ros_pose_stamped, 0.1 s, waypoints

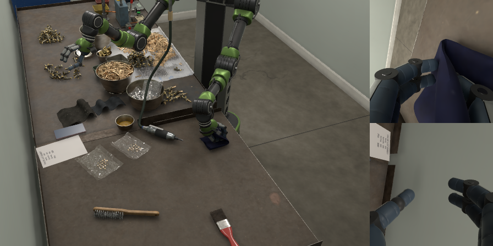R 827 -408 354, 89 -22 -39, 38 -9 92, 45, tips 0 -32 145, 12 31 146, -12 31 146. L 649 322 37, -55 50 -67, 63 -28 -72, 0, tips 0 16 147, 12 0 140, -12 0 141. Camera 2031 684 1286, -71 -29 -64, -40 92 2
right_pose: {position: {x: 0.8269, y: -0.4079, z: 0.3541}, orientation: {x: 0.657, y: 0.514, z: 0.338, w: 0.435}}
right_gripper: {position: 0.0454}
right_thumb: {thumb_x: 0.0000, thumb_y: -0.0317, thumb_z: 0.1454}
right_index: {index_x: 0.0115, index_y: 0.0308, index_z: 0.1464}
right_middle: {middle_x: -0.0115, middle_y: 0.0308, middle_z: 0.1464}
left_pose: {position: {x: 0.6489, y: 0.3221, z: 0.0373}, orientation: {x: -0.791, y: -0.459, z: 0.121, w: 0.386}}
left_gripper: {position: 0.0000}
left_thumb: {thumb_x: 0.0000, thumb_y: 0.0158, thumb_z: 0.1472}
left_index: {index_x: 0.0115, index_y: 0.0000, index_z: 0.1402}
left_middle: {middle_x: -0.0115, middle_y: -0.0004, middle_z: 0.1406}

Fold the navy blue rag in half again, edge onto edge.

right_pose: {position: {x: 0.8270, y: -0.4073, z: 0.3543}, orientation: {x: 0.660, y: 0.516, z: 0.339, w: 0.429}}
right_gripper: {position: 0.0457}
right_thumb: {thumb_x: 0.0000, thumb_y: -0.0318, thumb_z: 0.1454}
right_index: {index_x: 0.0115, index_y: 0.0305, index_z: 0.1466}
right_middle: {middle_x: -0.0115, middle_y: 0.0305, middle_z: 0.1466}
left_pose: {position: {x: 0.6477, y: 0.3217, z: 0.0366}, orientation: {x: -0.777, y: -0.474, z: 0.081, w: 0.407}}
left_thumb: {thumb_x: 0.0000, thumb_y: 0.0103, thumb_z: 0.1460}
left_index: {index_x: 0.0115, index_y: 0.0028, index_z: 0.1388}
left_middle: {middle_x: -0.0115, middle_y: 0.0024, middle_z: 0.1393}
